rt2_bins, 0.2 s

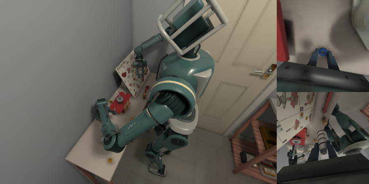R 332 -192 205, -30 49 -82, -86 -52 0, 26. L 481 183 16, 12 1 -99, 1 100 1, 28. Base. Camera 44 593 839, 26 -67 -69, -93 -37 0

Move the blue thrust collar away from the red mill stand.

0 128 128 128 128 128 128 214 128 128 126 128 128 128 201 128 128 128
